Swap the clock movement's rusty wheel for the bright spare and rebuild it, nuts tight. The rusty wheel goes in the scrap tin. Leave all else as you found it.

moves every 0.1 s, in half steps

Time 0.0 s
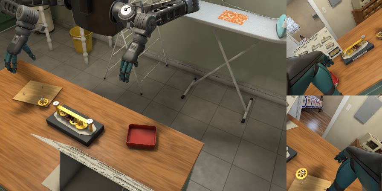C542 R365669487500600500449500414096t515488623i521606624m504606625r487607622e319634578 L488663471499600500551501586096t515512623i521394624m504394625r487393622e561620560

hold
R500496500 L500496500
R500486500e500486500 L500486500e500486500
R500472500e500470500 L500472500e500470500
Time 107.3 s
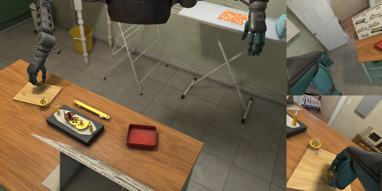C542 R369710505499600494448495415022t515527624i524564625m506564625r490540566e366622608 L611629476500600499504501600096t515512623i521394624m504394625r487393622e633585589

Rt501510498i499496499m500497499r500500497
hold
R500496498r500500498
R498478498t500502499i500501500m500501500
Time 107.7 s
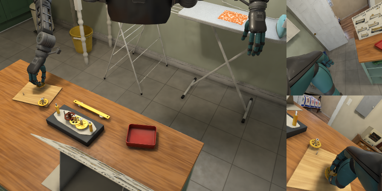C542 R369710505499600494448495415014t515533623i523562625m506561624r490540563e366622608 L611629476500600499504501600096t515512623i521394624m504394625r487393622e633585589

R500456496t500497500i501503500m500504501r500500502
R507438493t500493502i501505501m500506502r500500503e507484513
R519430480m500504501
R535436458t500497501
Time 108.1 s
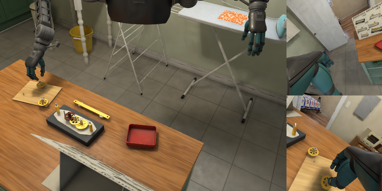C542 R371697502499600494448495415024t515527625i524566625m506567625r490540566e367619610 L611629476500600499504501600096t515512623i521394624m504394625r487393622e633585589

R554450436502500500500
R568470418
R578488407504500500500
R580498403
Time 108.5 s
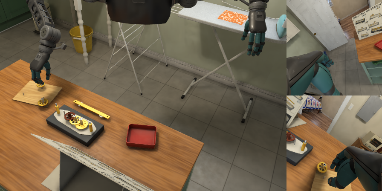C542 R385692485499600496447496415024t515528625i524566626m506567625r490540566e358618589 L611629476500600500504500600096t515512623i521394624m504394625r487393622e633585589

R580500403502500498500
R582500405502500498500
R582500405
R582500403502500500500
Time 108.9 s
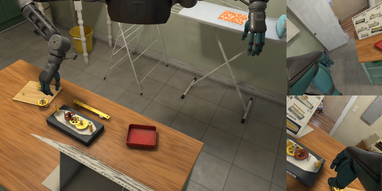C542 R402692465500600498447498415024t515527625i524566626m506567625r490540566e356613554 L611629476500600500504500600096t515512623i521394624m504394625r487393622e633585589

R582500405504500500500
R580498409
R573498416502498498500
R554500436
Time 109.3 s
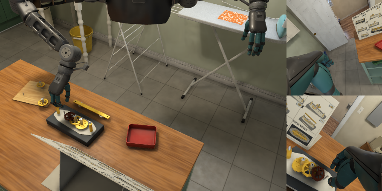C542 R417692447500600500448500415024t515527625i524566626m506567625r490540566e365610527 L611629476500600500504500600096t515512623i521394624m504394625r487393622e633585589

R538500456
R519500478
hold
hold
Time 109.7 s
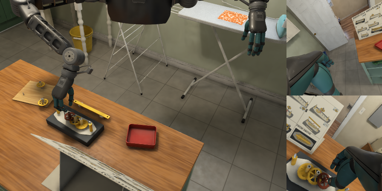C542 R421692443500600500448500415024t515527625i524566626m506567625r490540566e370610520 L611629476500600499504501600096t515512623i521394624m504394625r487393622e633585589

hold
R500516502t500503500i500496500m500496500
R502532504t500505499i500497499m500498499
R502542504t500503500i500497500m500497500
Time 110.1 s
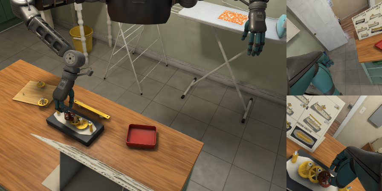C542 R421696444500600500448500415018t515531624i524563625m506564625r490540566e370611520 L611629476500600499504501600096t515512623i521394624m504394625r487393622e633585589

R502542502t500504499i500498500m500499500
R500536500t500499500i500499500
R500528500t500499500
R500516500i500501500
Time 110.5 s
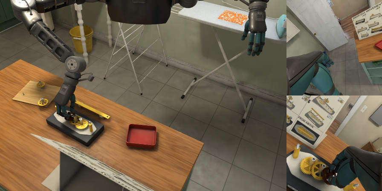C542 R421703444500600500448500415017t515531624i524562625m506563625r490540566e371614518 L611629476500600499504501600096t515512623i521394624m504394625r487393622e633585589

hold
hold
Rt500504500i500496500m500496500
hold
Rt500504500i500495500m500496500
